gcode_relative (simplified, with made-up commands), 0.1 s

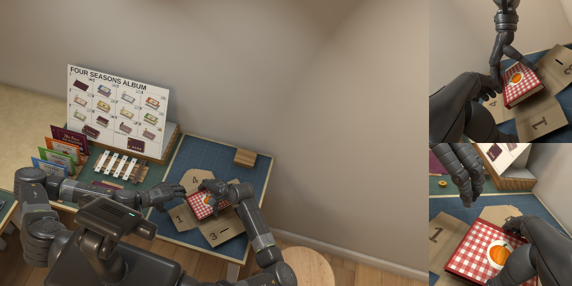R 459 -56 50, -19 19 -96, 65 76 2, 96, tips 14 -11 123, 20 107 122, 4 107 125, -12 108 121, -28 106 101. L 383 50 95, 27 -22 -94, -73 58 -35, 75, tips 15 -2 124, 21 -92 125, 4 -92 125, -12 -92 122, -28 -93 108. Camera -206 -307 1473, 54 19 -82, 35 -94 2

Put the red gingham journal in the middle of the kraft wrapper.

T1 G91 G1 X0.2 Y-1.1 Z-5.6 A0.5 B0.3 C0.0 S88.0
T1 M100 (thumb) 1.1 -0.5 -0.1
T2 G91 G1 X0.0 Y0.0 Z0.0 A0.0 B0.0 C0.0 S74.8
